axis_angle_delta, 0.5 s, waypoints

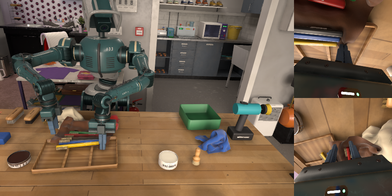R 555 -141 55, 0 4 -100, -100 -8 0, 37. L 630 90 20, 21 0 -98, 0 100 0, 1. Base. Camera 1351 229 604, -90 5 -43, 3 100 6

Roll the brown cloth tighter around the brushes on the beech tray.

right position: -0.4 0.3 -2.2; rotation: -0.08 0.32 -0.94 0.1
left position: 0.0 0.1 -0.4; rotation: -0.90 -0.38 0.20 0.2; gripper: 0.0
base: 0.0 0.0 0.0
